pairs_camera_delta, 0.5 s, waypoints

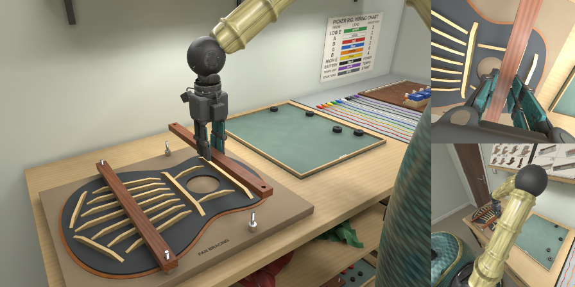R -13 13 829, 3 89 45, 84 -27 48, 28. Base. Camera 501, -2 -89 -45

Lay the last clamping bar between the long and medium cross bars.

position x=-23 y=+22 z=-18 rotation rx=-0.1 ry=-0.2 rz=+0.4 grip=-27 | base forward=+0 left=+0 turn_left=+0.0
